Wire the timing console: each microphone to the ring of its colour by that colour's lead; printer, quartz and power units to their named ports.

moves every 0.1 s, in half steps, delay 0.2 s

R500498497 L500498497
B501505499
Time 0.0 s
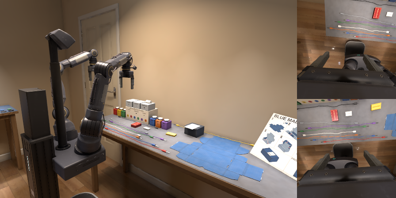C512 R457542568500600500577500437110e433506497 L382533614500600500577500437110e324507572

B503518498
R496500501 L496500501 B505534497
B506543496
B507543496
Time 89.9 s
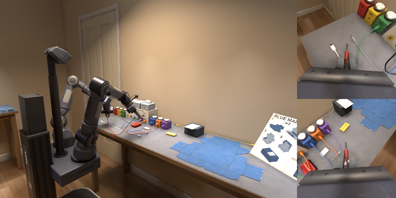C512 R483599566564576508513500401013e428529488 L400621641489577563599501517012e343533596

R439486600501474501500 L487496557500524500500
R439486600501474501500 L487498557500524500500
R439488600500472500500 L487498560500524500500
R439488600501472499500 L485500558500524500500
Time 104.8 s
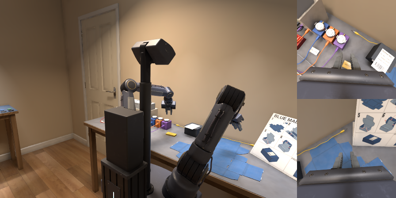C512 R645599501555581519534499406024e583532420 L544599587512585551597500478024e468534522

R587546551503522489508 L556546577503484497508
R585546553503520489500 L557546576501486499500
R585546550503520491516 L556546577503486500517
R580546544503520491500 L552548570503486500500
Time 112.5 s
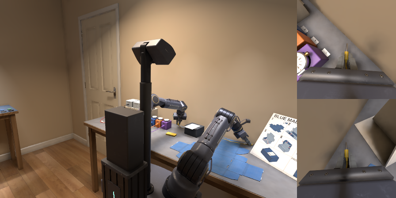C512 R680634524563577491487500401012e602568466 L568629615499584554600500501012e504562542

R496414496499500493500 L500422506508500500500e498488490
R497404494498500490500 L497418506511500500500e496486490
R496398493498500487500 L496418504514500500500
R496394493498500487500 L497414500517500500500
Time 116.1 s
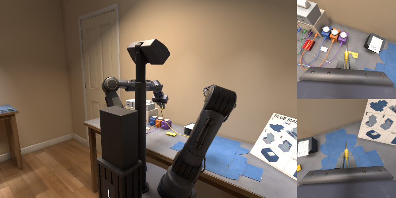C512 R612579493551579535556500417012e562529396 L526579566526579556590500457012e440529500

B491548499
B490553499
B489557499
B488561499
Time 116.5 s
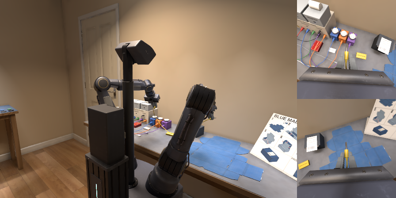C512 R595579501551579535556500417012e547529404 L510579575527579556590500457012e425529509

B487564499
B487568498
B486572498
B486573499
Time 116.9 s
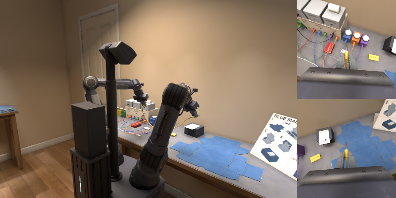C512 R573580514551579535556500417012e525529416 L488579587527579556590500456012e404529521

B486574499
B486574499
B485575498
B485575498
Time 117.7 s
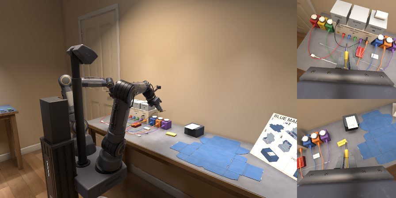C512 R518579544551579534555500417012e470529447 L434579618527579555590500456012e350529552

B488561499
B489555499
B490552499
B491546499
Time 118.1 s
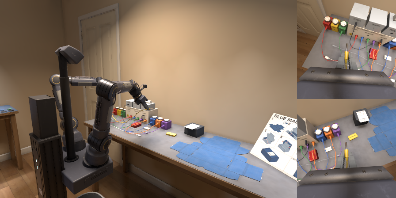C512 R495579557551579534555500416012e446529460 L411580631528579555589500455012e326529566

B492541499
B493534500
B495527500
B496521500
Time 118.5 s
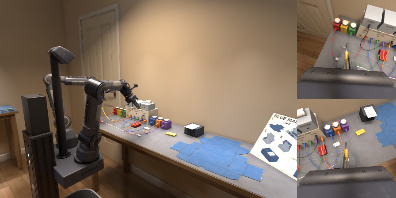C512 R478579566552579534555500416012e428529470 L395580641528579555589500455012e308529577

B497515499
B498508499
hold
hold
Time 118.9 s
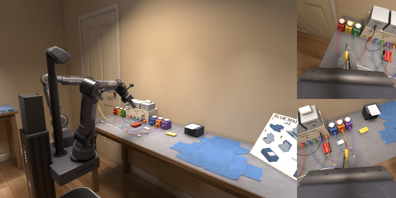C512 R472579570552579534555500416012e419529475 L388580645528579555589500455012e300529581

hold
hold
hold
R488500516 L498502511
R474504539501498501500 L500506527499502499500
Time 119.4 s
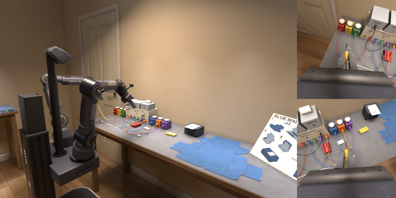C512 R472579570552579534555500416012e419529475 L388579645528579555589500455012e300529582

R460508567501494501500 L500514550496506499500
R451510582503492500500 L501518564494510497500
R444510595504492501500 L501520575493512496500
R443510597506490503500 L500522576491514495500
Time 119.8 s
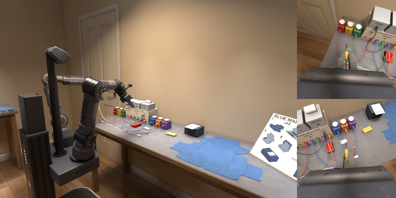C512 R467580577550579535556501417012e422528480 L388581650529579554588499453012e301529583

R444510595506488503500 L501532572490516496500
R441510595507486504500 L501540569491514495500
R442510594507488504500 L501548564493512496500
R442510594506488503500 L501552561494510497500
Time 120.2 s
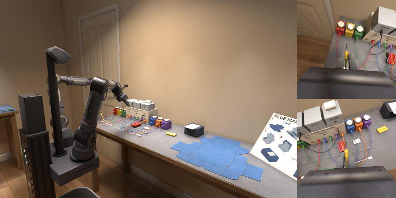C512 R456583598547578541562504421012e427528496 L388587666536582545583493445012e307529590

R441510598506488503500 L501556561496508499500
R443510597507490501500 L501558558496508499500
R444510593506492500500 L500560552497506497500
R442510594504490501500 L503566547497506497500
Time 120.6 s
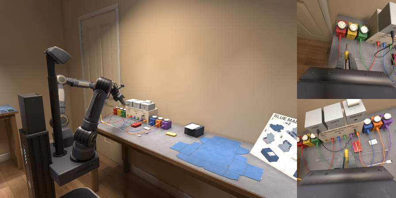C512 R444585619541578547568509427012e428530513 L389598680541583538579489439012e314532601

R445510594504490501500 L508570535
R445514594506492503500 L512574525
R449528590504494501500 L513568518500500500500
R459544582504494501500 L517554514
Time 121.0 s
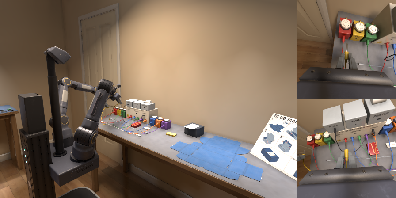C512 R432588639537577552572511432012e425535531 L390612690544583534576486436012e318538612

R474570566504494501500 L526542513
R490588546e500540552 L533534512
R507600525e509538541 L533520500
R513600518 L531508488
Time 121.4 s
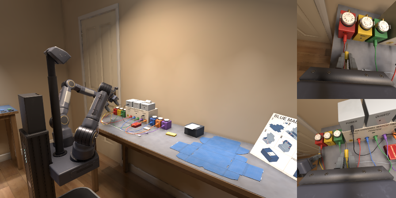C512 R423598657534576555575514435012e420543548 L394625694544583533576486436012e323544619

R518592516 L529502481
R522572518 L527500476
R530558517 L527500476
R536542514 L527500476
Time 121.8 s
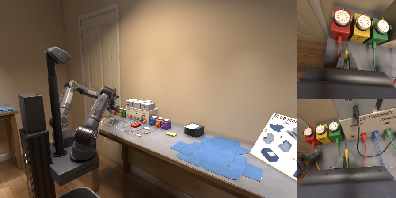C512 R425618662534576556575514436012e421551556 L400628693544583534576486436012e327545621

R535524500 L526500478
R532512489 L523500481
R519502488
L504498493
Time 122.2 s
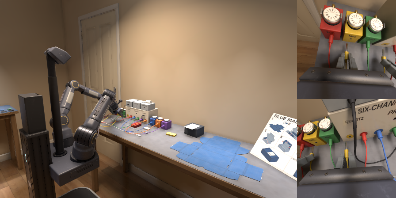C512 R432628665534576556575514436012e424556559 L406629689544583534576486436012e331544619

L500498497
hold
hold
hold
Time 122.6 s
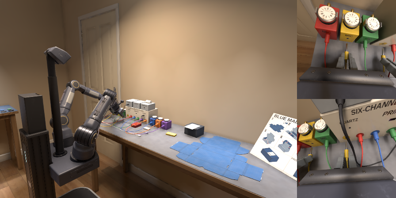C512 R434629664534576556575514436012e425555558 L407629688544583534576486436012e332544619

hold
R501498496 L501496496
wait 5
L501498499
hold
hold
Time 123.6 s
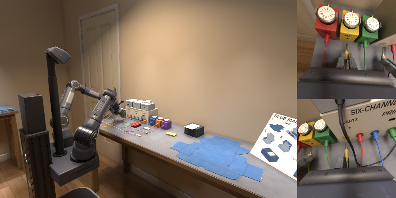C512 R434629664534576556575514436012e425555558 L408629688544583534576486436012e332544619

hold
R509498505500498500500 L506498505500502500500
R517498511500496500500 L510498512500504500500
R519500512 L512498517
R513498509 L512498514
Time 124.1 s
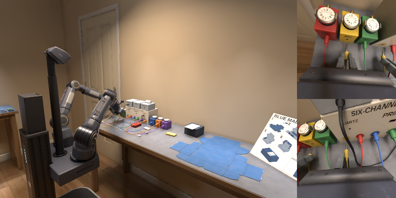C512 R436629665533576556576514436012e425556559 L409629689544584533575486435012e332545619

R510498510 L512498511
R513496512 L513496512
R515498516 L516496515501500499500
R518498519501500499500 L519498518
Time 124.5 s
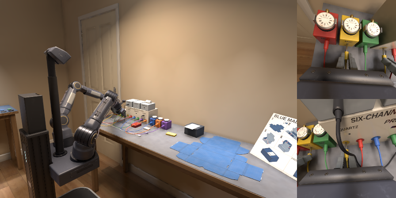C512 R438629667533576556576514437012e427558560 L411629692544584532574486435012e334547622

R519498521 L519498521504500498500
R524496525504498498500 L522498523
R525496526 L524498525
R528496529506500497500 L526498527504500496500
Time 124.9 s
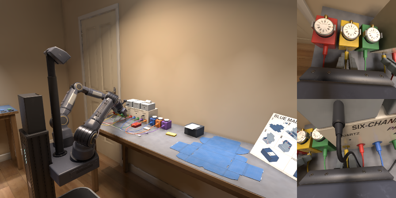C512 R441629670533576556576513437012e428562563 L414629695544584533574486435012e337550624

R519498521 L518498519
L515498516
hold
hold
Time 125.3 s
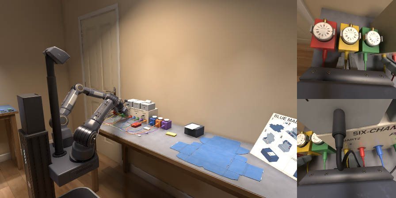C512 R443629673533576556576513437012e428565564 L415629697544584532574486434012e339553626

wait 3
R507498507504498498500 L507498507504498496500
R500498497503498500500 L500498497503498497500
R498498496 L498498496
hold
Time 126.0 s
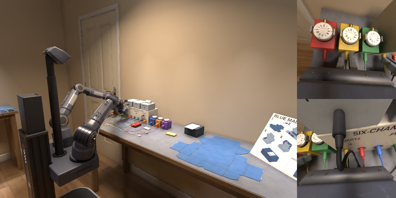C512 R443629673533576556577514437012e428565564 L415629697544584532574486434012e339552626

hold
R500498497500500500512 L500498497501500499512
hold
hold
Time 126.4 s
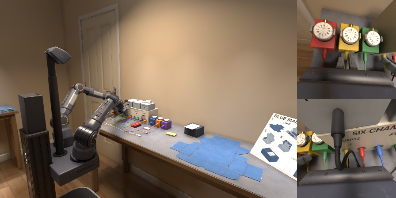C512 R443629673532576557577514438012e429564564 L415629697544583532574486435012e338551625

hold
L500496497
hold
R500496494500502500500 L498494496
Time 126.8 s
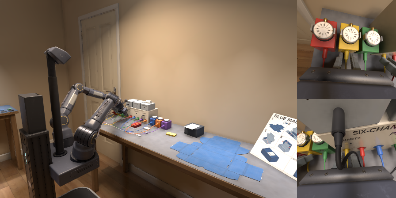C512 R443629672532576557577514438024e428563563 L415629697545583533574486435024e338551625

R491484481499506501500 L490484488501498501500
R480468465499512501500e494470483 L475470477501494501500
R471446451497518503500e486456474 L458454469501492501500
R467432447497520503500e476452470 L445446471501488501500
R469414454497522503500e472458471 L439454484503480503500
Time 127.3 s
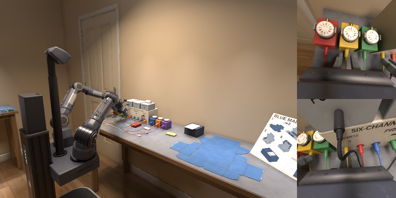C512 R441626669534576555574514434024e427560561 L413626695544583534576486436024e336548622

R479398461497524503500 L440468494504472504500
R489392459496526504500 L456486486506466505500
R500404448496528504500 L476496470506464505500
R520434423496534504500 L487500458506462505500
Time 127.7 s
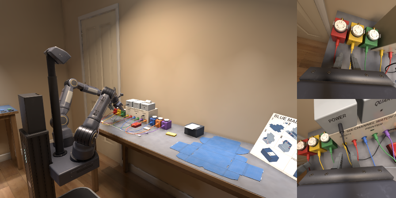C512 R435608660541578548562514423024e422550555 L401617691537583541584489447024e330539613

R539474402496534504500 L487500455506462503500
R553508393496534504500 L487502455506462503500
R558526393496532504500 L487502455506462505500
R559534393496532504500 L487502452506462505500e537490460
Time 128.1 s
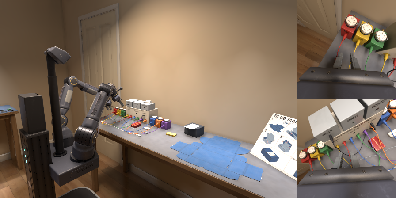C512 R438595645548581535543514411024e420542547 L396617684522582553595493470024e336533602

R556534396496532504500e525480447 L488502454504462504500
R554534395496534504500e524484451 L486502454506462503500
R554532398496536504500 L487502452507462504500
R550530402495540506500 L486502451506462505500
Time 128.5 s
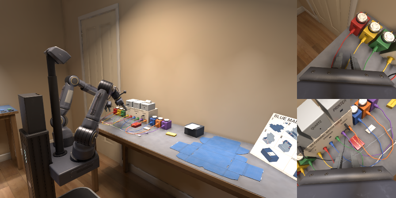C512 R450601623552583522521513403024e425536534 L394618675504580559600497497024e343531593

R546528409495540506500 L486502451506462505500
R540526419495540506500 L486502454506462503500
R538524421495540506500 L487500452506464503503
R538524418496540504500 L486500451504464504500
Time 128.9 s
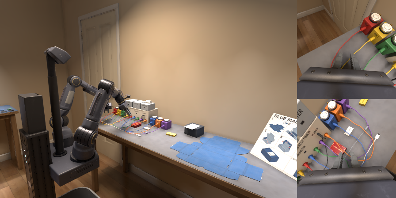C512 R461608603552585505493510401024e428534526 L391618665485577562597500524024e350531585

R544528409496540504505 L487502450506462505505
R548532402495538506500 L487504450506462505500
R548532405496536507506 L488506454504464504500
R540536417496536504500 L487514461506464503500
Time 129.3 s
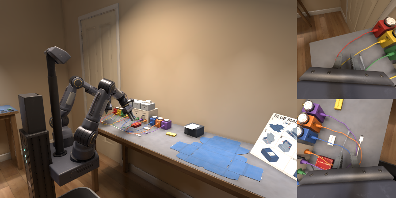C512 R470614586548587487464506407024e430533522 L388619655467574558587501549028e357532579

R528536438496534504500 L489520471506466503500
R514534464496528504500 L491524483504472504500
R502526486497520503500 L494522495503480503500
R497514497 L496514499501490501500
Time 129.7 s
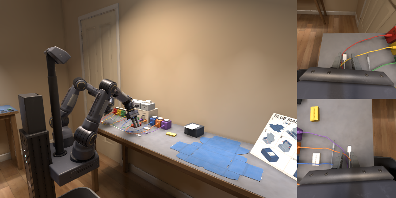C512 R478622569539588473441501419024e433534518 L386622647451571551572500570029e366536576

R496504499500504500500
hold
hold
hold
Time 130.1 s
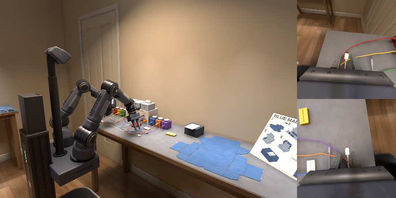C512 R479626567535588469434500425030e435535521 L386625646445569547565500576029e370539576

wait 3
R499500501 L497498500
hold
R497498500
L497500500
hold
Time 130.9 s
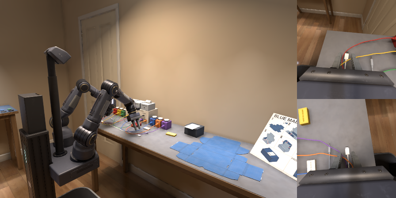C512 R479625567535588469434500425030e435535521 L385625646445569547565500576029e370539576

hold
hold
hold
hold
L499498499500500500493
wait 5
R500508497 L496508502499502499500
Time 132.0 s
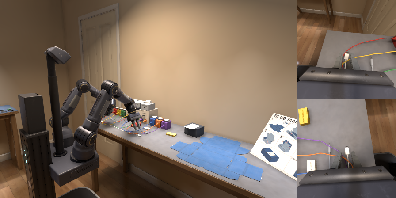C512 R479625567535588469434500425030e435535521 L385625647445569547565500576022e370539576

R503526491 L493524504499508499500
R505538488500498500500e516510507 L490536507500512500500
R505538488 L490538507500512500500
R504534493 L492534506500508500500
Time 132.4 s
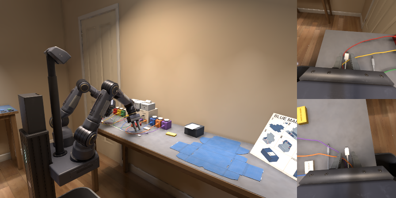C512 R479629566535588469434500425030e435535522 L385628647447570548568500574022e370539577

R503530494 L492530503
R501520496 L496520502
R500510497 L497510500
hold
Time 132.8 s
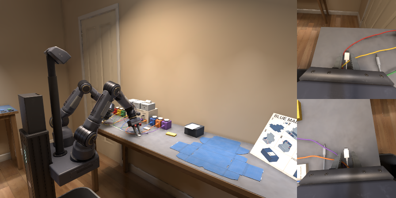C512 R480636565535588469434499425030e438537523 L383635649449570551571501570022e373541577

hold
R499500499500500500470 L499500499500500500478
hold
hold
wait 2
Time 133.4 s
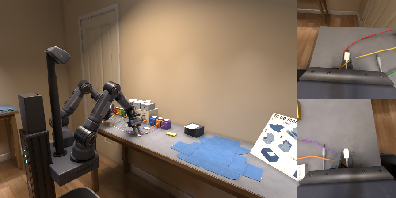C512 R480636565535588470435500424030e438537524 L383636649449569551571500570022e373541577

hold
hold
hold
R493480504500496500500 L504478496501504499500
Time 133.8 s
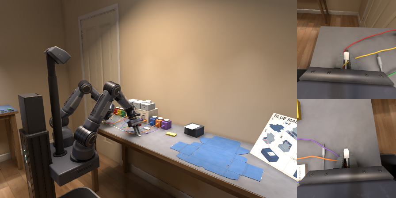C512 R480637565535588470435500424016e438537524 L383636649449569551571501570015e373541577

R485456505500490500500 L507456487501508499500
R469438490500488500500 L493438466500510500500
R452432466499488499500 L474434449500512500500
R440436447499488499500 L457436432500510500500
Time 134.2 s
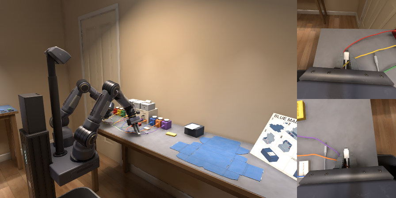C512 R478631565537588471438500422016e436536522 L384630647451569553574500568015e371539576

R437438441500486500500 L452438425500512500500
R458444466499478501500 L482444440499518501500
R485448502499468501500 L524448462499526501500
R513460536500462500500 L561460491499530501500
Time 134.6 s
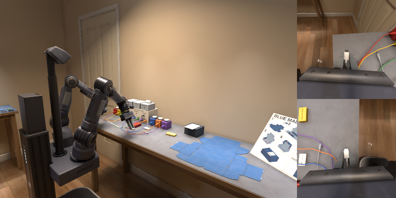C512 R467618555540588475446501416016e429529505 L376617633457570557580500560015e352529567

R526468554500462500500 L577470506500534500500
R530474558500464500500 L580474514501538499500
R527478553500468500500 L573478513501540499500
R524480547501470499500 L567480510500542500500
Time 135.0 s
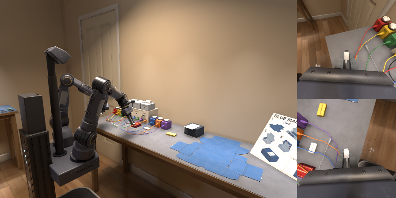C512 R470610563544588486470499404016e427528500 L389609631471570565591501541015e346526566

R521480542501472499500 L560482509500540500500
R520482540501474499500 L558482508501540499500
R518482539500476500500 L561480508501540499500
R518484539500476500500 L568478509500540500500
